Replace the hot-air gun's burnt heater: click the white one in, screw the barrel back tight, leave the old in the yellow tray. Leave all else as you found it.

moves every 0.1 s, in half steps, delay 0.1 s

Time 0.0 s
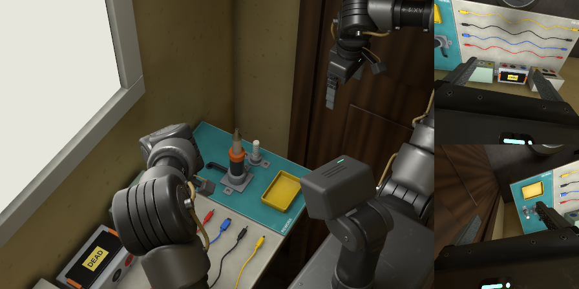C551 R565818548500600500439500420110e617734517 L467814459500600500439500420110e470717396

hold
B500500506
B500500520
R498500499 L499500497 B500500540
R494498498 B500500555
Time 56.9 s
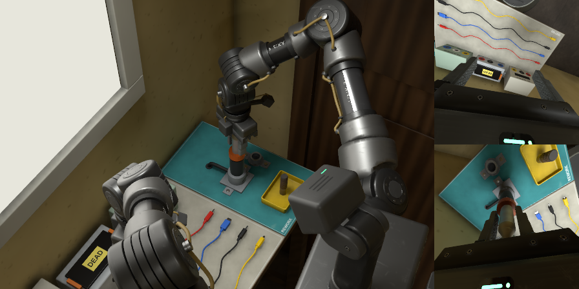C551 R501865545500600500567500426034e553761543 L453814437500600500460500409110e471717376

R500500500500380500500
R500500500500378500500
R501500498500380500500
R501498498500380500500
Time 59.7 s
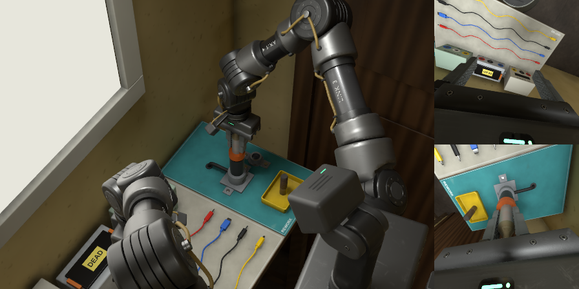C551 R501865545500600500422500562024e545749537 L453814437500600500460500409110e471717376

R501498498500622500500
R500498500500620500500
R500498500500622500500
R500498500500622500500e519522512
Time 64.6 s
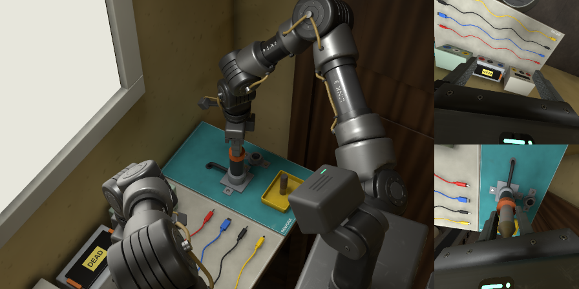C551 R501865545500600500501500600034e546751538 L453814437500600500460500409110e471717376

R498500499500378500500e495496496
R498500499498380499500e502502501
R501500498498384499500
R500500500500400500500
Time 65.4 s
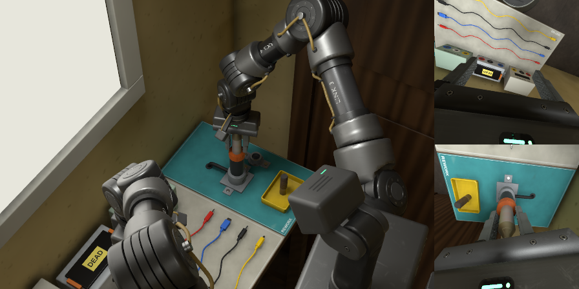C551 R501865544500600500402500520029e542748535 L453814437500600500460500409110e471717376

hold
hold
hold
hold
R500500500500532500500
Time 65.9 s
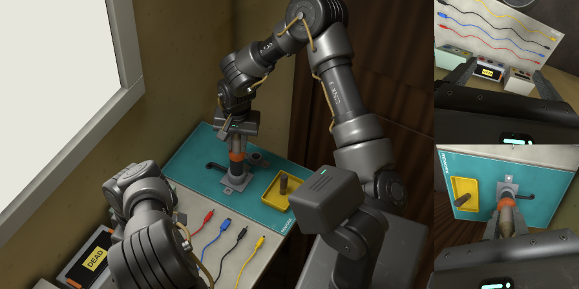C551 R501865544500600500402500519024e542748535 L453814437500600500460500409110e471717376

R500500500500568500500
R500500500500598500500
R500500500500610500500
R500500500500618500500
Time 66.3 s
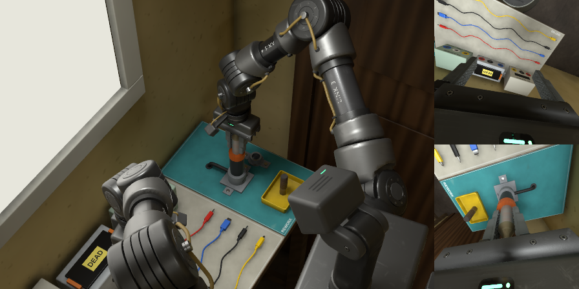C551 R501865545500600500422500563024e544749536 L453814437500600500460500409110e471717376

R500500500500622500500
R503500499500622500500
R503500499500622500500
R503500499500620500500
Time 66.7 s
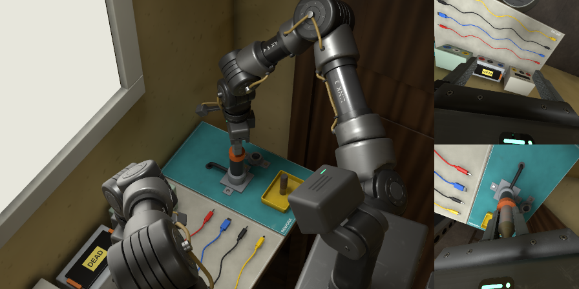C551 R501865545500600500494500600024e547752538 L453814437500600500460500409110e471717376

R501500498500620500500
R501500498500620500500e516522513
R502500496500622500500
R502500496500622500500
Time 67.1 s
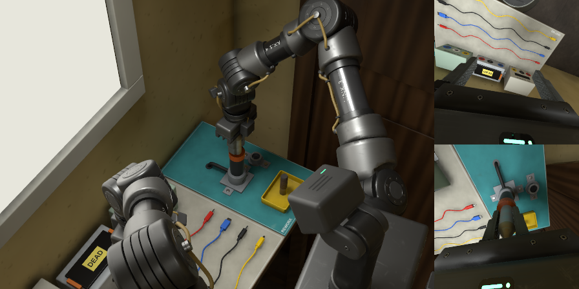C551 R501865545500600500570500572024e549756541 L453814437500600500460500409110e471717376

R502500496500620500500
R502500496500620500500
R502500496500622500500
R500500496500620500500
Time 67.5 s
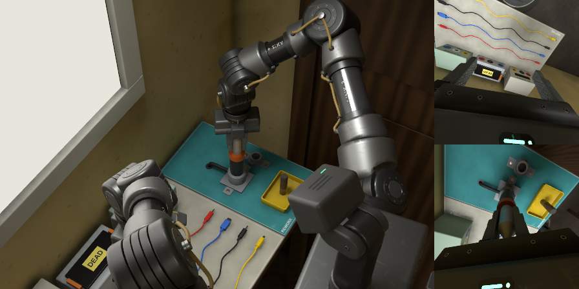C551 R501865545500600500600500497024e552759542 L453814437500600500460500409110e471717376

R500500496500620500500
R500500496500620500500
R500500496500622500500e508520508
R499500497500622500500
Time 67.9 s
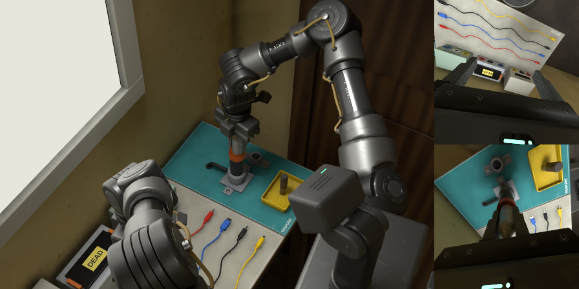C551 R502865545500600500557500418024e554763544 L453814437500600500460500409110e471717376

R499500497500622500500
R499500497500620500500
R499500497500618500500e498500499
R499500497500600500500
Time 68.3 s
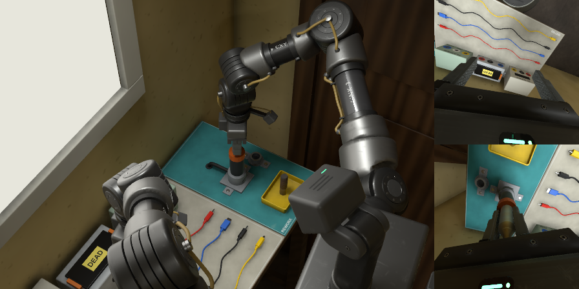C551 R502865545500600500487500401024e555765545 L453814437500600500460500409110e471717376

R498500499500578500510
R498500499500544500500
hold
hold
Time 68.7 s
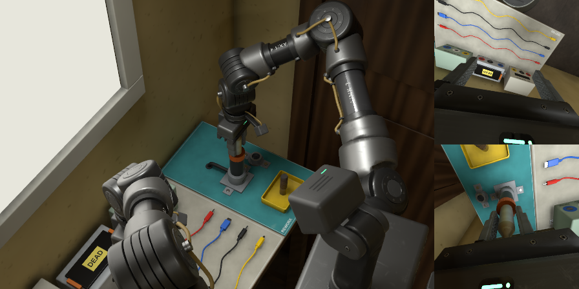C551 R501865545500600500444500417034e555765545 L453814437500600500460500409110e471717376

hold
hold
R501498498500470500500
R501498498500436500500
R500500500500406500500
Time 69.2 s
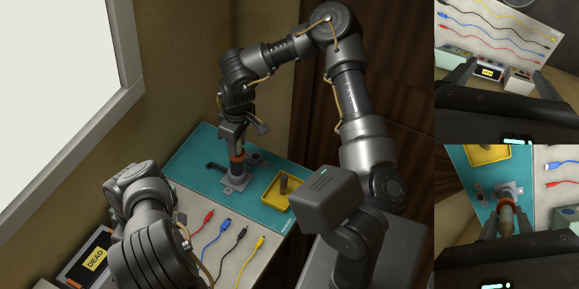C551 R501865544500600500462500407034e554764544 L453814437500600500460500409110e471717376

R500500500500394500500
R500500500500388500500
R500498500500386500500
R500498500500386500500
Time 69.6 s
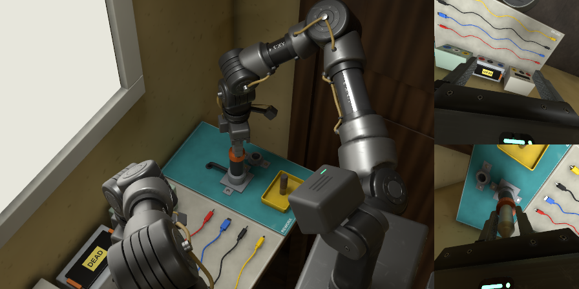C551 R501866545500600500526500403034e553762543 L453814437500600500460500409110e471717376

R498498499500386500500
R501500498500386500500e492490494
R500500500500386500500
R500500500502384501500
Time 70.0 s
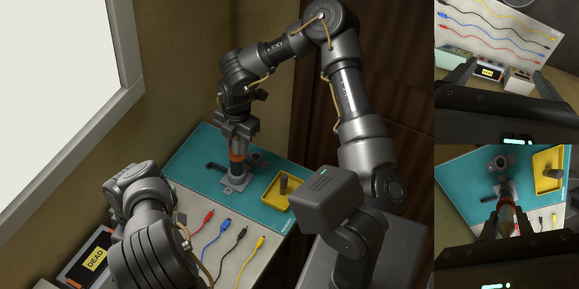C551 R501865544500600500587500450034e551759542 L453814437500600500460500409110e471717376

R498498499502384501500
R500500500500384500500
R500500500500386500500
R500500500500386500500
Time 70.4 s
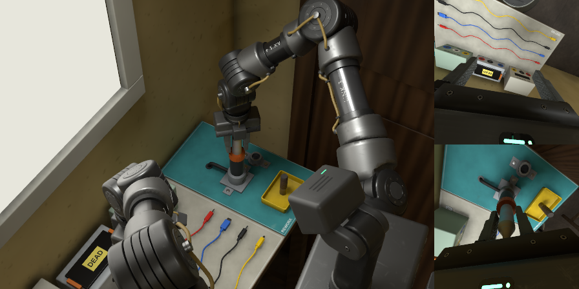C551 R501865545500600500596500527034e549756540 L453814437500600500460500409110e471717376

R500498500500386500500
R500498500500384500500
R501500498500384500500e492490494
R501500498500386500500
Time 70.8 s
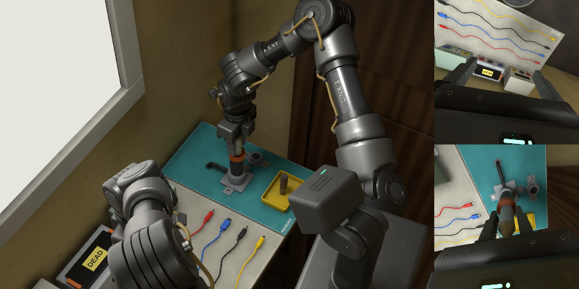C551 R501865545500600500540500592034e546752538 L453814437500600500460500409110e471717376

R500500500500386500500
R500500500500386500500
R500498500500388500500
R501498498500404500500e502500501
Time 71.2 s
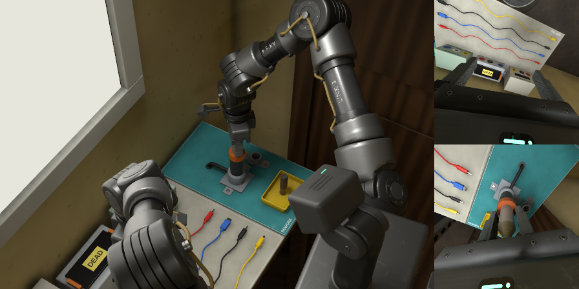C551 R501865545500600500473500596034e544750537 L453814437500600500460500409110e471717376

R501498498500428500466
R502502501500460500500
R499500502500484500500
R498500499
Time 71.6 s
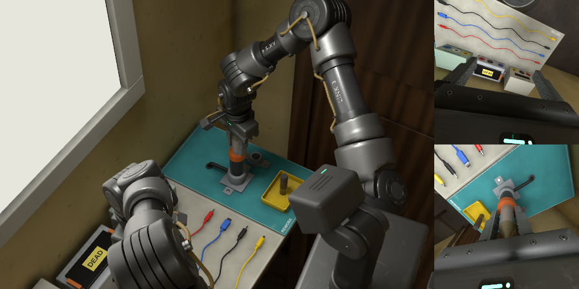C551 R501865545500600500435500576025e544749536 L453814437500600500460500409110e471717376

hold
hold
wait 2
R499500497500532500500
R499500497500564500500
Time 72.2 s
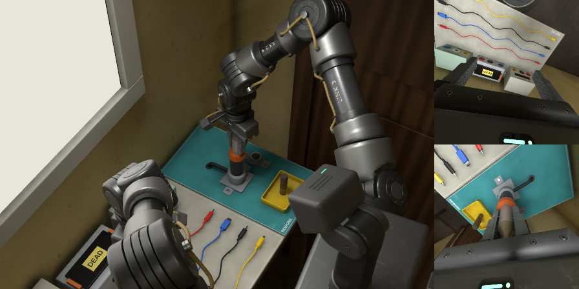C551 R501865545500600500435500576024e544749536 L453814437500600500460500409110e471717376

R499500497500594500500
R499500497500608500500
R499500497500618500500
R499500497500618500500
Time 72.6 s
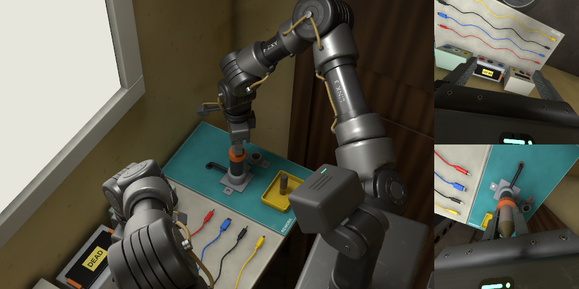C551 R501865545500600500494500600024e546751538 L453814437500600500460500409110e471717376

R499500497500618500500
R499500497500618500500e519520512
R499500497500620500500
R499500497500620500500
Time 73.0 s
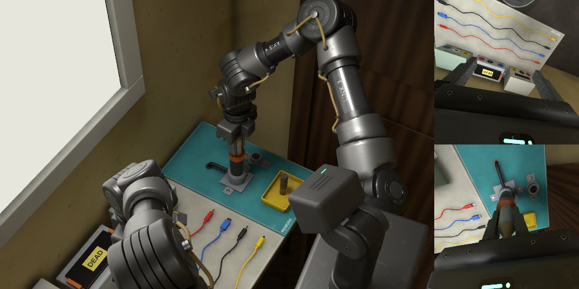C551 R501866545500600500568500573024e549755540 L453814437500600500460500409110e471717376

R501500498500618500500
R501500498500618500500
R501500498500616500500
R501500498500618500500
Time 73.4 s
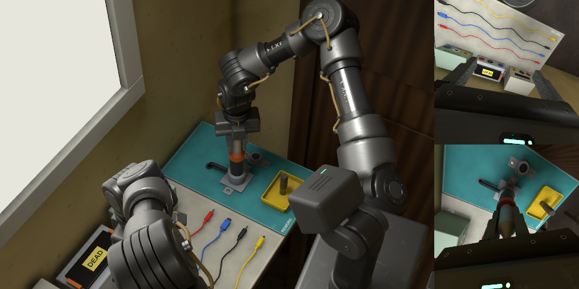C551 R501866545500600500600500492024e551759542 L453814437500600500460500409110e471717376

R501498498500618500500
R501498498500620500500
R501498498500618500500e509520508
R501498498500614500500
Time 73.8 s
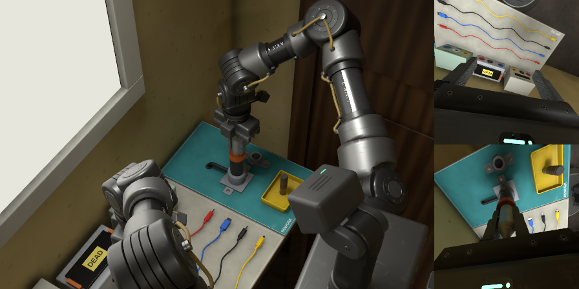C551 R501866545500600500570500429024e552761543 L453814437500600500460500409110e471717376

R501498498500606500500
R501498498500598500500
R501498498500584500500
R501498498500570500500
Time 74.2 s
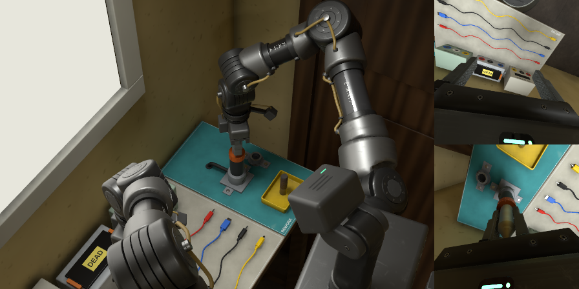C551 R501866545500600500501500400024e554764544 L453814437500600500460500409110e471717376

R501498498500564500500
R501498498500562500500
R501500498500562500500
R499500497500558500500
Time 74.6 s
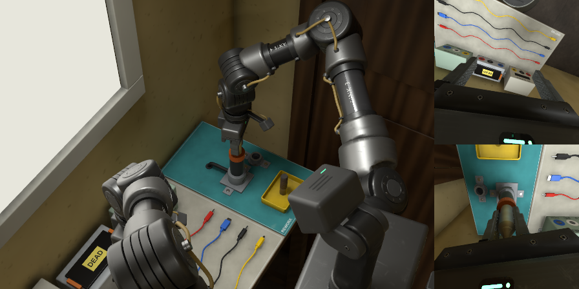C551 R502866545500600500465500406025e554765545 L453814437500600500460500409110e471717376

R498500499500538500500
hold
hold
hold
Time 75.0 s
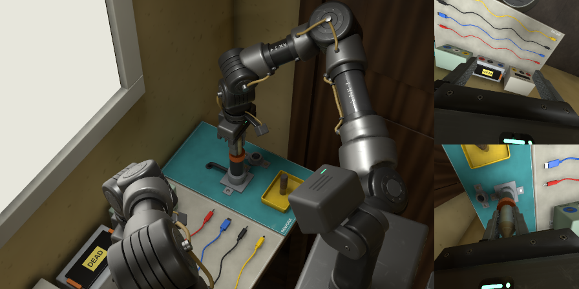C551 R502866545500600500446500416024e555765545 L453814437500600500460500409110e471717376

R498500499500502500526
hold
hold
hold
hold
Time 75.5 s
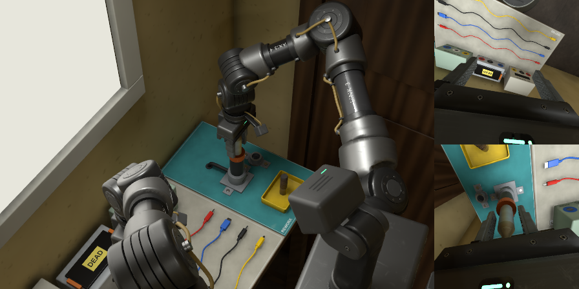C551 R501866545500600500446500416050e554765545 L453814437500600500460500409110e471717376

hold
R503496499
R501488498
R500474500e509496499
R500450500
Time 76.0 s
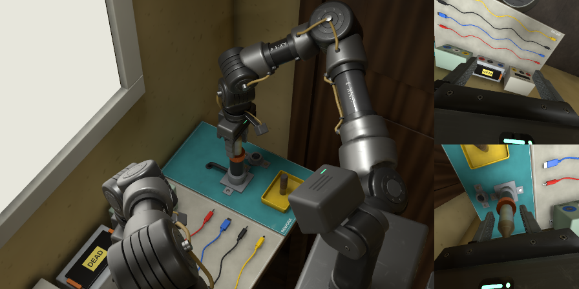C551 R501864544500600500445500416050e555765545 L453814437500600500460500409110e471717376

R500426500
R499404497e516444483
R502398494e515434476
R510410476e521440476
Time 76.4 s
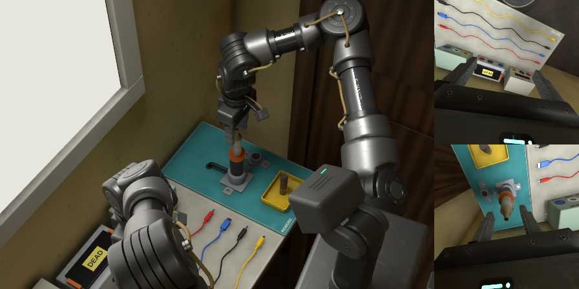C551 R501846544500600500445500416050e559756542 L453814437500600500460500409110e471717376

R521436457e527452479
R529462438e527462483
R531482433e524476489
R525492441
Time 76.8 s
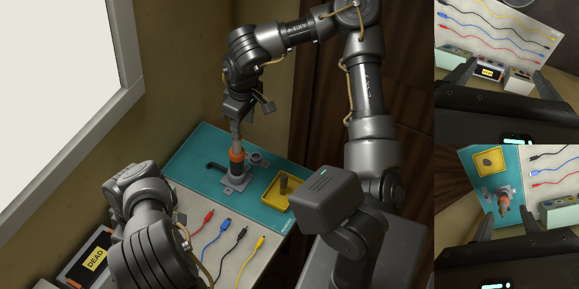C551 R506837534500600500445500416050e565748539 L453814437500600500460500409110e471717376

R517496461
R508498482
hold
hold
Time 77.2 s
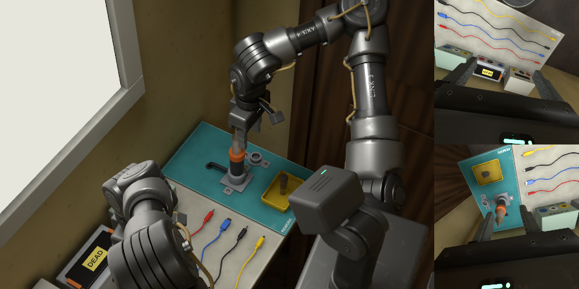C551 R509836529500600500445500416050e566747538 L453814437500600500460500409110e471717376

hold
hold
hold
hold
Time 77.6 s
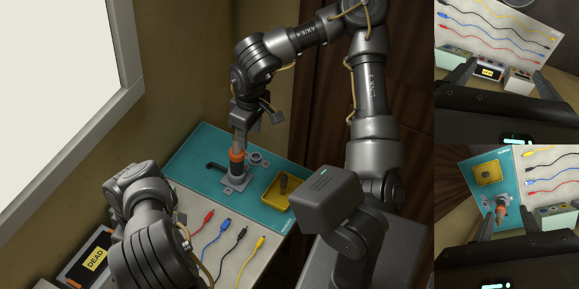C551 R509836529500600500445500416050e566747538 L453814437500600500460500409110e471717376

hold
hold
hold
hold
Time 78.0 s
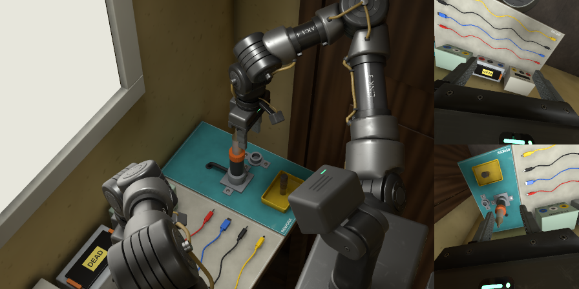C551 R509837529500600500445500416050e566747538 L453814437500600500460500409110e471717376

done
